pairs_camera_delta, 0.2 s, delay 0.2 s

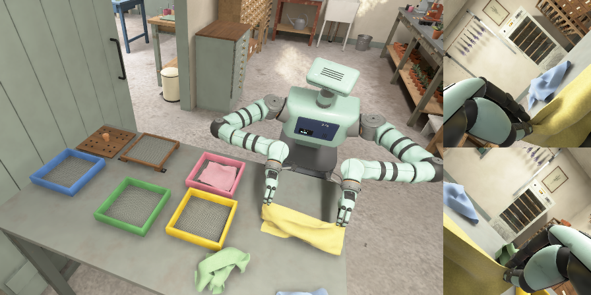R 170 199 948, -18 95 24, -27 19 -94, 0, tips 12 34 104, 17 44 105, 3 42 104. L 407 259 891, -19 95 24, 27 -19 94, 0, tips 14 -33 104, 18 -44 105, 4 -45 104. Base. Camera 858, 4 -77 -63

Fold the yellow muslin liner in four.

R: position x=+7 y=+3 z=+36 rotation rx=-2.6 ry=-0.7 rz=+0.6 grip=+1 thumb thumb_x=+2 thumb_y=+10 thumb_z=-4 index index_x=+0 index_y=-9 index_z=-4 middle middle_x=+0 middle_y=-1 middle_z=+0 | L: position x=+8 y=+3 z=+36 rotation rx=-2.3 ry=-0.5 rz=+0.4 thumb thumb_x=+0 thumb_y=-10 thumb_z=-4 index index_x=-1 index_y=+7 index_z=-3 middle middle_x=+0 middle_y=+3 middle_z=-1 | base forward=+0 left=+0 turn_left=+0.0
